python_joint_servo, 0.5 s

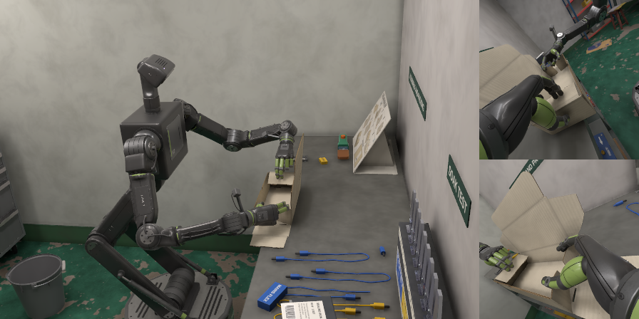R joints 10 33 -11 98 95 -41 13, 505 -145 71, 6 95 -31, 99 -2 12, 71, tips 26 7 125, 24 90 126, 11 96 125, -10 42 59, -21 41 54. L joints 44 28 -25 78 93 -89 -65, 502 133 69, -1 -33 -95, 1 95 -33, 45, tips 15 -17 124, 24 -76 125, 6 -77 125, -10 -40 66, -22 -39 59. Torso joints 370. Base. Camera 780 -1768 992, -21 89 -40, 98 20 -7
right.servo_j([0.178, 0.573, -0.184, 1.706, 1.657, -0.724, 0.228])
right.gripper.move(0.071)
right.move_thumb(0.026, 0.007, 0.125)
right.move_index(0.024, 0.090, 0.126)
right.move_middle(0.011, 0.096, 0.125)
right.move_ring(-0.010, 0.042, 0.059)
right.move_little(-0.021, 0.041, 0.054)
left.servo_j([0.761, 0.495, -0.441, 1.362, 1.625, -1.552, -1.132])
left.gripper.move(0.045)
left.move_thumb(0.015, -0.017, 0.124)
left.move_index(0.024, -0.076, 0.125)
left.move_middle(0.006, -0.077, 0.125)
left.move_ring(-0.010, -0.040, 0.066)
left.move_little(-0.022, -0.039, 0.059)
torso.move(0.370)
base.move(0.000, 0.000, 0.000)

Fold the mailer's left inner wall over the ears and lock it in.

right.servo_j([0.170, 0.564, -0.191, 1.688, 1.660, -0.731, 0.214])
right.gripper.move(0.067)
right.move_thumb(0.015, 0.007, 0.125)
right.move_middle(0.006, 0.089, 0.125)
right.move_ring(-0.010, 0.041, 0.061)
right.move_little(-0.021, 0.040, 0.055)
left.servo_j([0.869, 0.470, -0.629, 1.425, 1.384, -1.598, -0.965])
left.move_thumb(0.015, -0.018, 0.125)
left.move_index(0.024, -0.077, 0.125)
left.move_middle(0.006, -0.078, 0.125)
left.move_little(-0.021, -0.039, 0.059)
